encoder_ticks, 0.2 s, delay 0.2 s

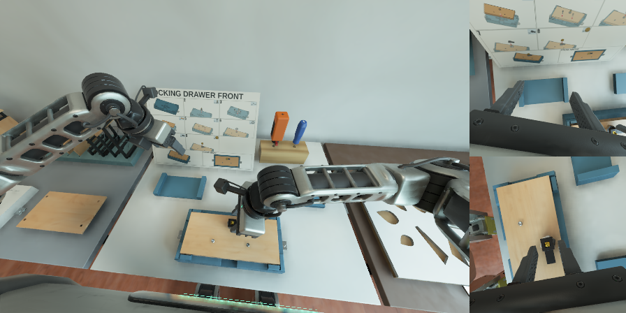R joints 62 27 -93 126 -122 72 8, 264 18 94, 0 34 -94, 100 2 0, 36. L joints 43 57 -40 124 -118 93 35, 426 234 196, 33 -10 -94, -29 -96 0, 80. Torso joints 464. Base. Camera 118 7 533, 65 6 -76, 9 -100 0
2753,2359,994,3483,658,2873,2141,36,2542,2694,1590,3459,708,3106,2442,80,464,0,0,2048

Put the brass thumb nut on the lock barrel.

2783,2462,1049,3493,748,2924,2253,46,2542,2694,1591,3459,709,3106,2442,80,464,0,0,2048
